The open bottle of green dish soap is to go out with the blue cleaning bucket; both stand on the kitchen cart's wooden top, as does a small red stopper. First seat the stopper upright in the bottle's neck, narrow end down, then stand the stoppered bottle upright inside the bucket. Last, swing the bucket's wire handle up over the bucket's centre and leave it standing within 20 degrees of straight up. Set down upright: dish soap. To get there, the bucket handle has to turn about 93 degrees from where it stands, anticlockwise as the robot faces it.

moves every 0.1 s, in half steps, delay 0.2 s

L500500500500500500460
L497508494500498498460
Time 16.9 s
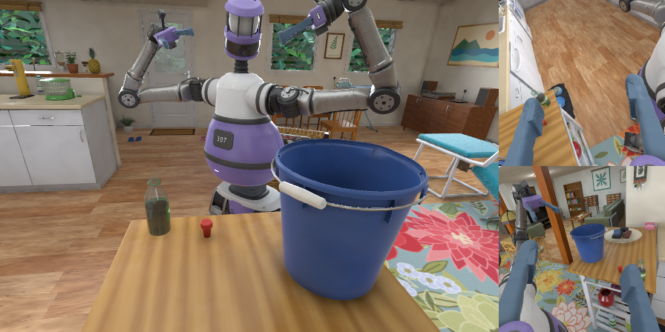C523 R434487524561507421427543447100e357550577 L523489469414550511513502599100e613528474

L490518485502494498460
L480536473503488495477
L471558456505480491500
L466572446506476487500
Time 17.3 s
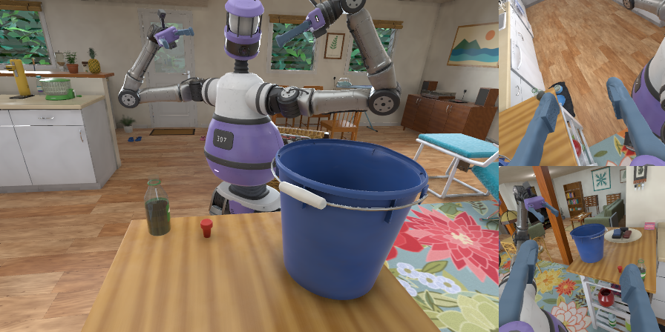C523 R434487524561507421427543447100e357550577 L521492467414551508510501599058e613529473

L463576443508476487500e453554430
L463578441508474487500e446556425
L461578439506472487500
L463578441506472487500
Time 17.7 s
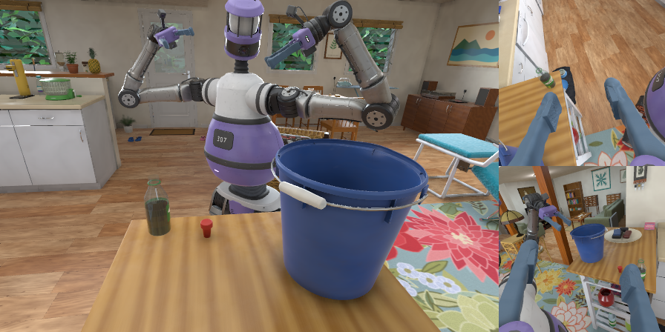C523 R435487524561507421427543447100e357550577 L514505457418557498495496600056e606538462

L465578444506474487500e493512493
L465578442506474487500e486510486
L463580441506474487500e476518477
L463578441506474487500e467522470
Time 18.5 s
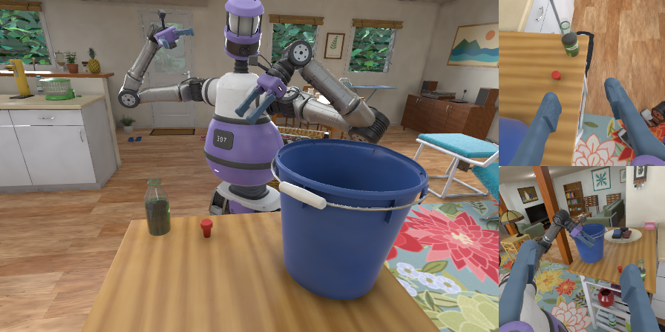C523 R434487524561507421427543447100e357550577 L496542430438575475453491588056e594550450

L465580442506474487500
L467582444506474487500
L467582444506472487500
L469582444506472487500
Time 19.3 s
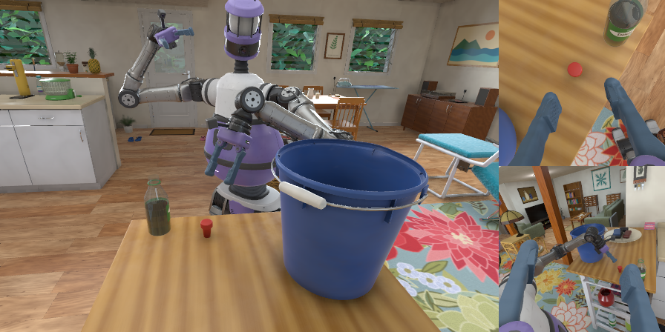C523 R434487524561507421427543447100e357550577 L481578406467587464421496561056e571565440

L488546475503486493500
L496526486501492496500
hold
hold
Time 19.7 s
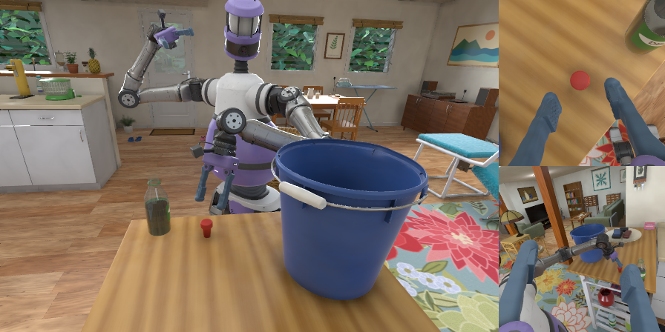C523 R434487524561507421427543447100e357550577 L477591399478590463414500550056e561569438

L500502498
L497514494
L494528489
L493542481500500502500
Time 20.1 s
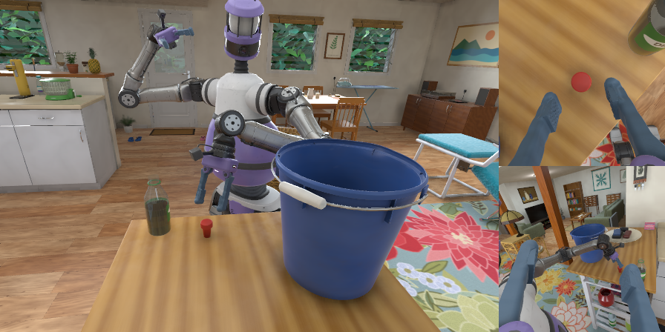C523 R434487524561507421427543447100e357550577 L476592398479590463413500550056e561570438

L491548479
L494536485
L495518493
L498508498
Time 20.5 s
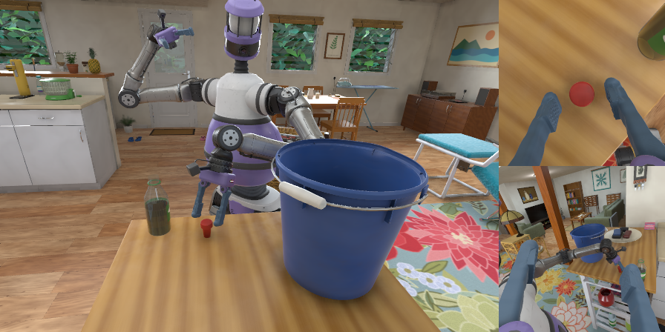C523 R434487524561507421427543447100e357550577 L475600395478591463413499550056e560573439

hold
hold
L500500500500500500462
hold
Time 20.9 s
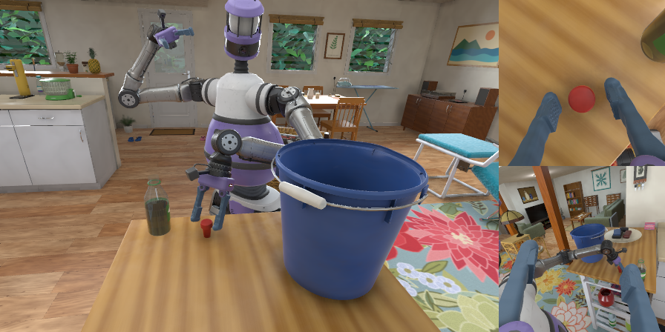C523 R434487524561507421427543447100e357550577 L474603394478590463413500550056e559574439

hold
hold
hold
hold
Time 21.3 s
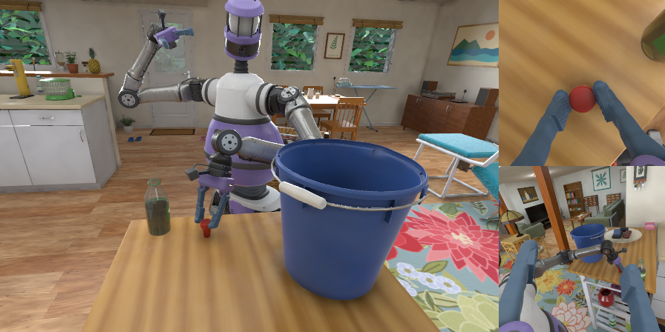C523 R434487524561507421427543447100e357550577 L474603394478590463413500550029e559574439

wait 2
L500484500
L498464500500502500500
L494438501500506500500
L490416501500508500500
L486404504500508500500
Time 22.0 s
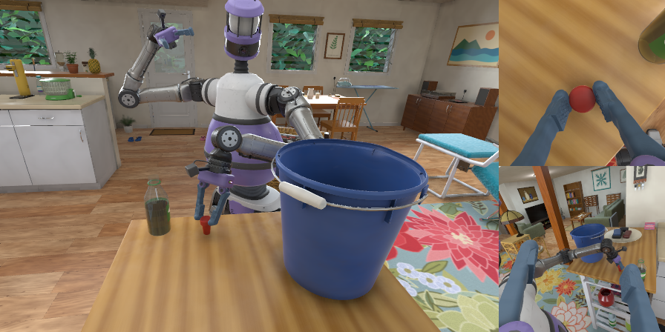C523 R434487524561507421427543447100e357550577 L474599394478590463413499550029e559572439

L479400507500510500500
L469402509500510498500
L459408512500510498500
L446420516500508500500
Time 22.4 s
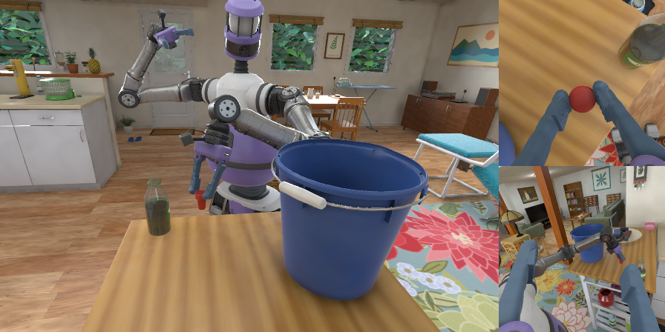C523 R435487524561507421427543447100e357550577 L471579395476590465417499556029e553564435

L432436520500508500500e440450491
L420458522500508500500e437454495
L420480522500508500500
L436496518498508502500
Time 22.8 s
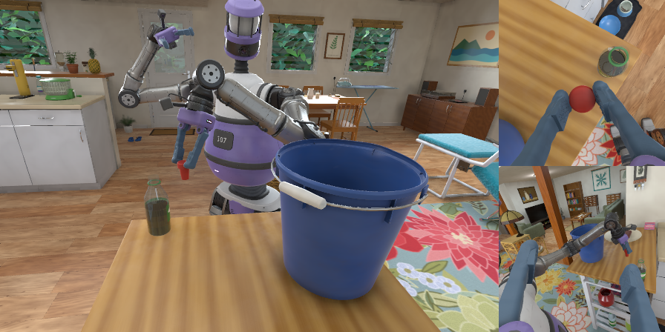C523 R435487524561507421427543447100e357550577 L459561398474591467421500562029e539554432

L457502510
L481504505
L496502503500500500500
hold
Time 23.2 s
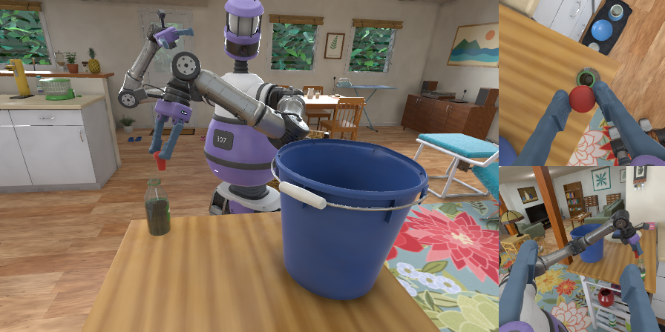C523 R434487524561507421427543447100e357550577 L446559402472590468424500565029e528550433

L500500500
L500500498
L497500494
L493500491
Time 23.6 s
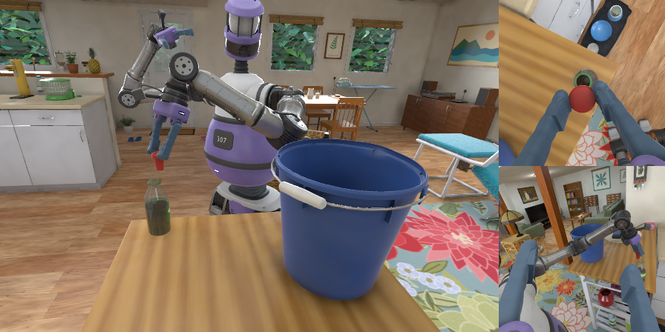C523 R434487524561507421427543447100e357550577 L445559403472590468424500565029e528550433

L488504486
L487506484
L490510485
L493514491
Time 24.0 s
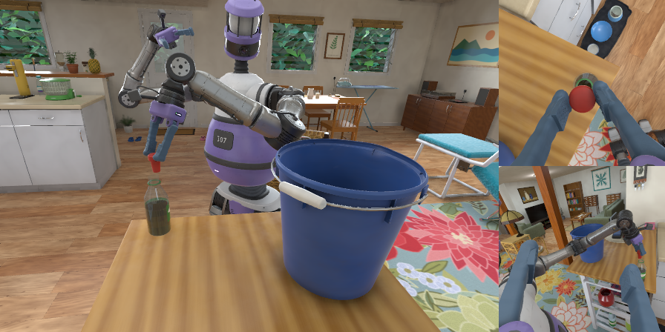C523 R434487524561507421427543447100e357550577 L443560400472590468424500565029e526550433

L495514497
L500512500
L502512500
L500510500
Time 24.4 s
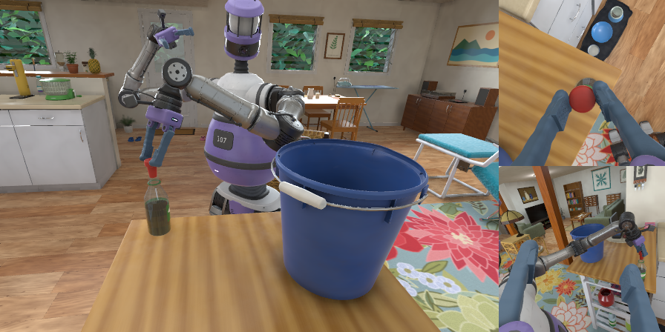C523 R434487524561507421427543447100e357550577 L441562398472590468424500565029e525550433

hold
hold
hold
L500508500
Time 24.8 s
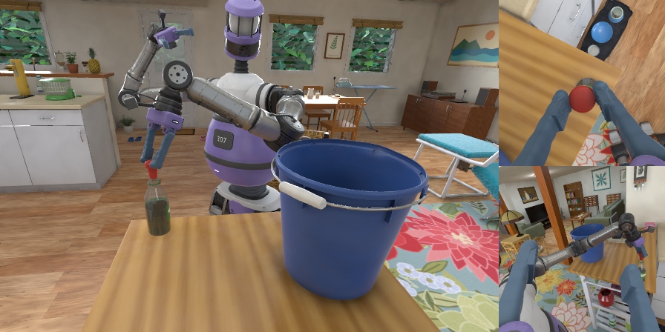C523 R435487524561507421427543447100e357550577 L441563398472590467424500565029e526551433

L500512500
L500520500
L500526498
L500528498
L500530498
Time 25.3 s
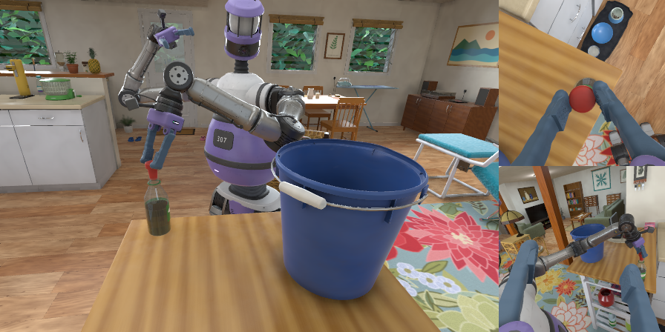C523 R435487524561507421427543447100e357550577 L441564399471590467424500565029e526552433

L500532498
L499530496
L499524496
L500518498
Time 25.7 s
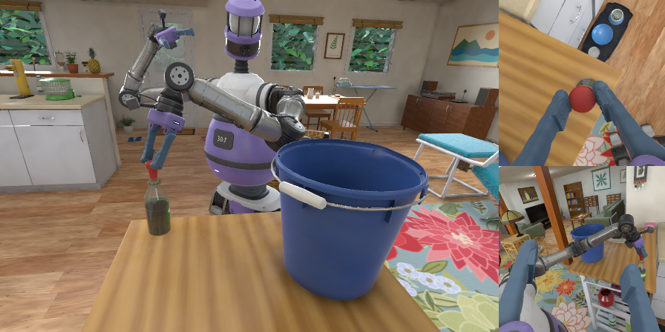C523 R435487524561507421427543447100e357550577 L441564399471589466424500565029e526552433

L500510498
L500504498
L500502498
hold
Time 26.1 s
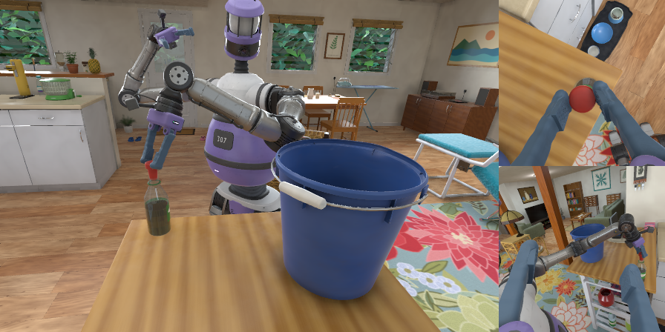C523 R435487524561507421427543447100e357550577 L441564399471590467424500565029e526552433

hold
L500502500500500500519
hold
hold
hold
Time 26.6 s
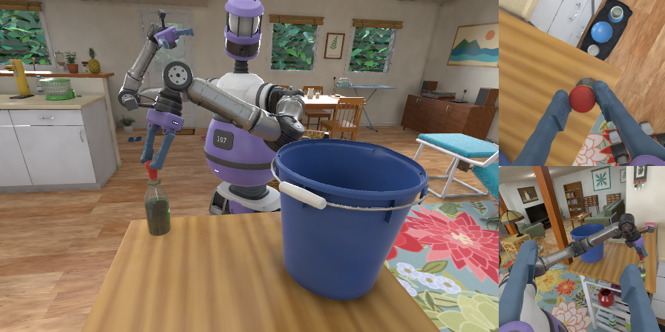C523 R434487524561507421427543447100e357550577 L441564398472590467424500565029e526551433

L500502500
L500510500
L500522500
L500534500
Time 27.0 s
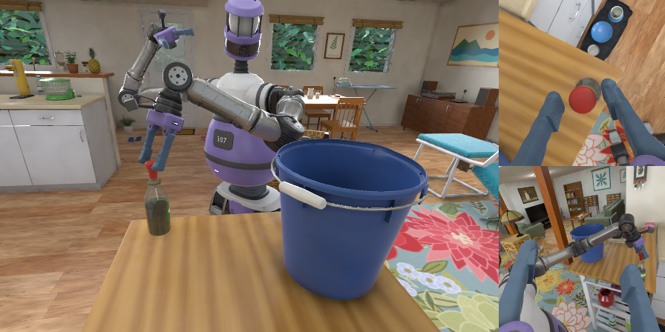C523 R434487524561507421427543447100e357550577 L441564398472590468424500565048e526551433

L502542500
L502538500
L500528500
L500514500
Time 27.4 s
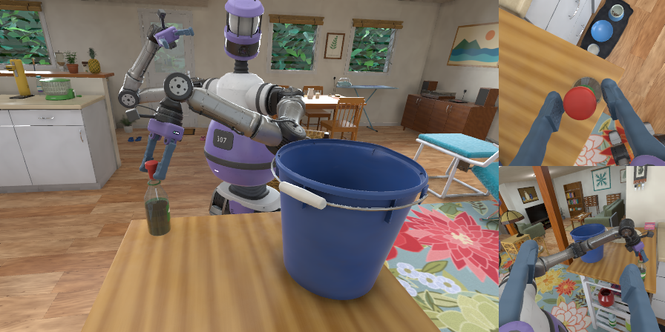C523 R434487524561507421427543447100e357550577 L441571398472590467424500565048e528555434

hold
hold
L500500500502500500471
hold
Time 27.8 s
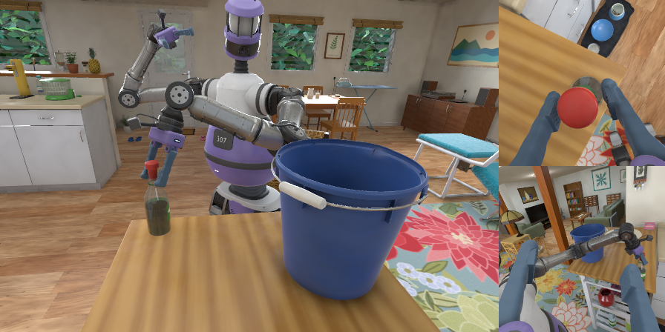C523 R434487524561507421427543447100e357550577 L442575398472590467424500565048e529557434

hold
hold
hold
hold
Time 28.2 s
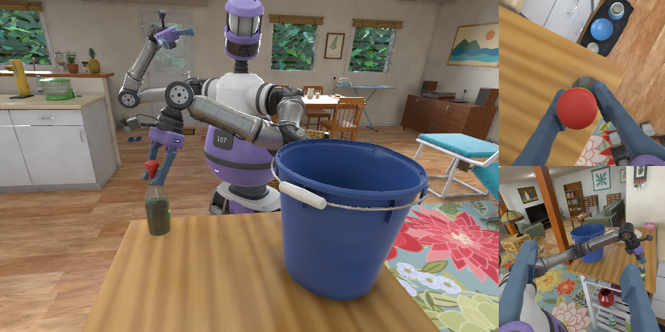C523 R434487524561507421427543447100e357550577 L442575398472591468424500565025e528557434

hold
L500500502500500500490
hold
L500500500
L500500500500500500500
hold
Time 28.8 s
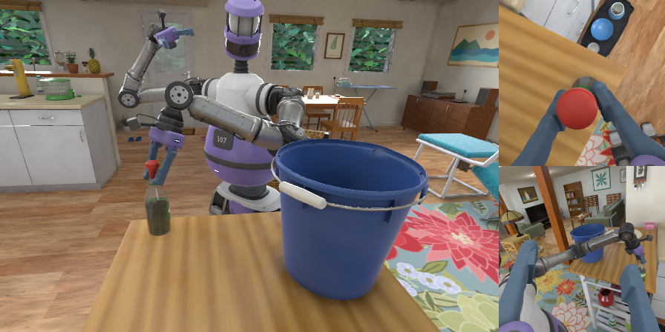C523 R434487524561507421427543447100e357550577 L442575399472591468424500565025e528557434

hold
L500484500500498500500
L500466500500496500500
L500436500500492500500
L504412499498488500500
L508398499498486500500
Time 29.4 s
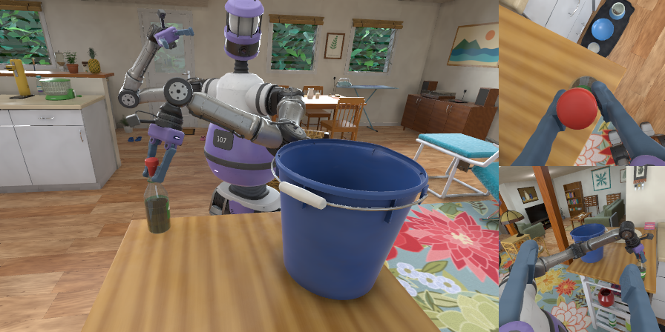C523 R434487523561507421427543447100e357550577 L442573398473591468424500565025e527555434

L510396501500486502500
L516396500500486502500e488426502
L522398497500486500500e503408504
L530402496498484500500e517404508
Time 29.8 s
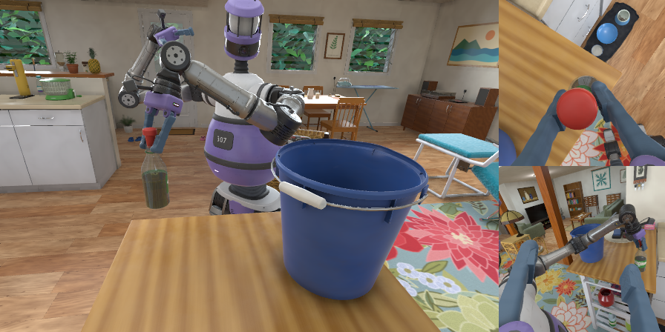C523 R434487523561507421427543447100e357550577 L443551398476591465417500556025e523543434

L540404496498484500500e526408512
L550408495500486500500e537412517
L558412493500486502500e539418518
L568422492500486500500e548428521
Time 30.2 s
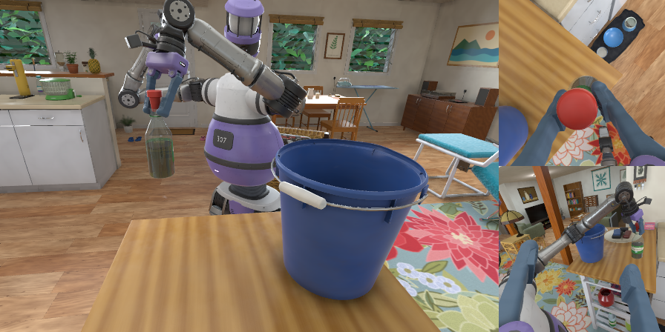C523 R434487524561507421427543447100e357550577 L449529397480590462411500546025e525523435

L575430491500486500500e552436521
L583440488500486500500e556450520
L589448489500486500500e560456521
L593456488498484500500e564464521
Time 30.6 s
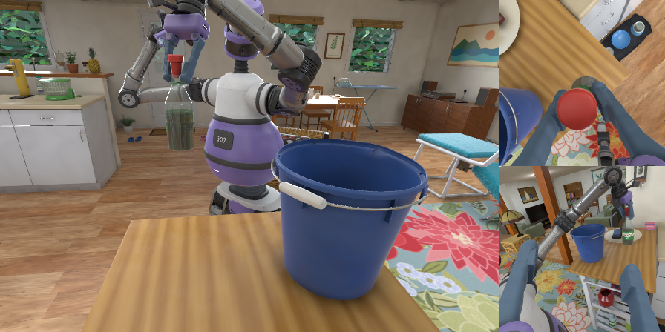C523 R434487524561507421427543447100e357550577 L464512395484590460407500537025e536506439

L595464488498484500500e566472521
L597474488500486500500e565484519
L599480487500486500500e565488519
L601488487500486500500e565498517
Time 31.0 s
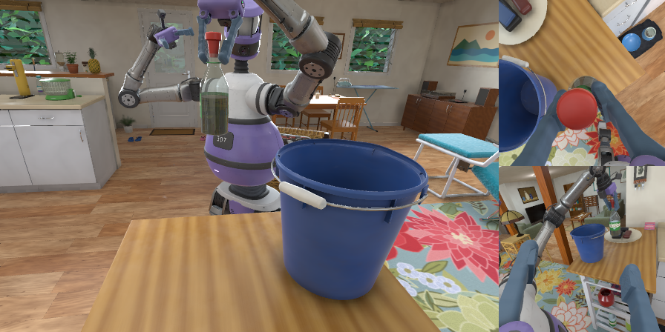C523 R434487524561507421427543447100e357550577 L484502392489590458403500525025e550499444

L601492489500486500500e563502517
L603500489500484500500e563506519
L601504489500484500500e561514515
L601510487500486500500e556524512
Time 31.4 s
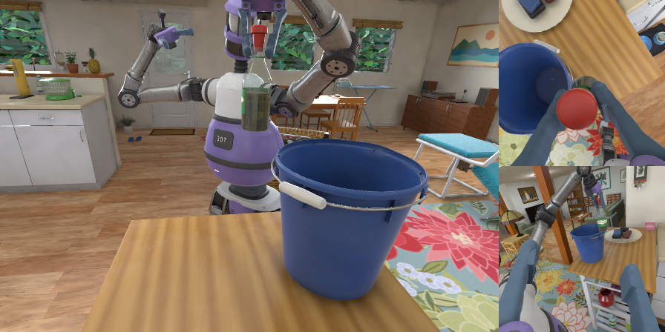C523 R434487524561507421427543447100e357550577 L507500389493590457401500515025e564498447

L599516487500486500500e554528510
L595522488500486500500
L585524489500486500500
L564522493500490500500
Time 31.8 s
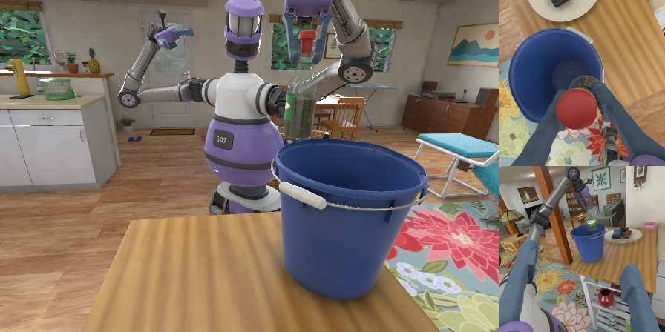C523 R434487524561507421427543447100e357550577 L527502386497590457400500505025e578503450

L538514496500494500500
L516504500
hold
L500498500
